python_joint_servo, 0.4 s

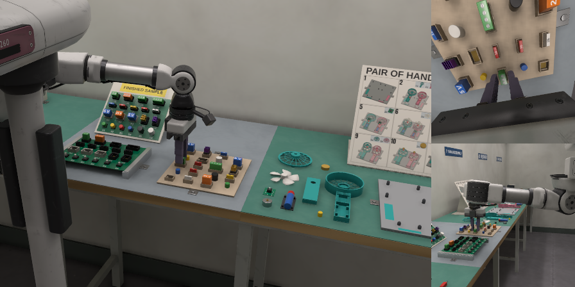R joints -27 97 94 102 83 85 18, 705 -202 833, -1 1 -100, -100 4 1, 22. Torso joints 562. Camera -449 -550 1427, 89 19 -41, 23 -97 5
arm.servo_j([-0.475, 1.698, 1.638, 1.778, 1.457, 1.487, 0.320])
arm.gripper.move(0.022)
torso.move(0.562)

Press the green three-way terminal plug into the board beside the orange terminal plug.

arm.gripper.move(0.000)
